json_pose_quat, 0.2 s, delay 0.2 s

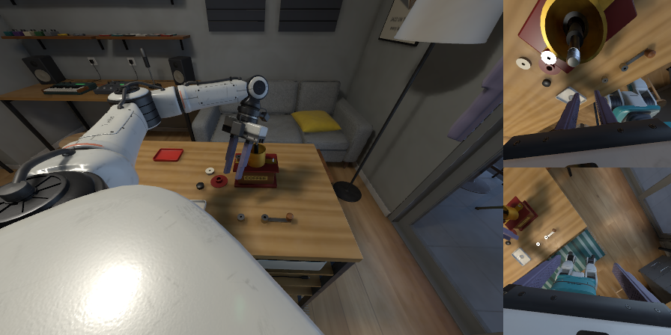R 370 -40 435, 0 0 -100, 0 -100 0, 128. L 350 389 136, -48 -12 -87, 23 -97 1, 36. Base. Head 47 42. Camera 127 61 509, 51 54 -67, 73 -68 0
{"right": {"position": [0.370, -0.040, 0.435], "rotation": [0.000, 1.000, 0.000, 0.000], "gripper": 0.128}, "left": {"position": [0.350, 0.389, 0.136], "rotation": [0.033, 0.960, 0.109, -0.255], "gripper": 0.036}, "base": [0.000, 0.000, 0.000], "head": [0.821, 0.732]}

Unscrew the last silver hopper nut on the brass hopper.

{"left": {"position": [0.385, 0.424, 0.155], "rotation": [-0.043, 0.941, -0.302, -0.144], "gripper": 0.033}}
